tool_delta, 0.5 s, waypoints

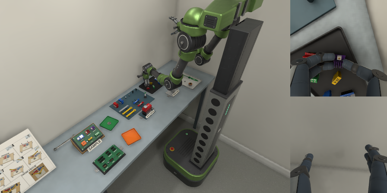R 242 615 1717, -57 21 79, -12 -98 17, 126, tips 0 -75 146, 12 74 147, -12 74 147. L -5 1067 1408, 1 100 -3, -30 3 95, 14, tips 0 15 126, 12 -16 129, -12 -16 129. Base. Camera 1077, -1 65 76, 100 1 0

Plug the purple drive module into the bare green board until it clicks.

R500500500i500500500m500500500 L502496475500500500486t500479484i500518489m500518489 B500500500
